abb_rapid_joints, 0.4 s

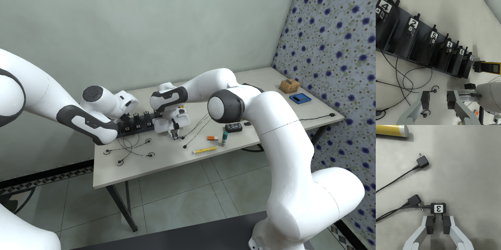R joints 14 60 16 69 -6 82 18, 633 -69 16, -50 -9 -86, -18 98 0, 14. L joints 4 20 8 129 -37 -2 -97, 656 168 166, 52 -17 -84, 44 -79 43, 26. Camera -83 -15 760, 72 -13 -68, -18 -98 0
T_ROB_R: MoveAbsJ [13.9,59.9,16.3,69.2,-6.4,81.8,18.0], vmax, fine, tool0;
T_ROB_R: g_MoveTo 13.9;
T_ROB_L: MoveAbsJ [4.3,19.5,8.1,129.4,-37.3,-1.7,-96.9], vmax, fine, tool0;
T_ROB_L: g_MoveTo 26.0;

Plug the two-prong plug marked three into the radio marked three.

T_ROB_R: MoveAbsJ [12.9,59.7,16.8,68.8,-4.5,82.9,18.8], vmax, fine, tool0;
T_ROB_R: g_MoveTo 0.0;
T_ROB_L: MoveAbsJ [7.1,18.6,6.4,130.1,-37.7,-2.3,-94.6], vmax, fine, tool0;
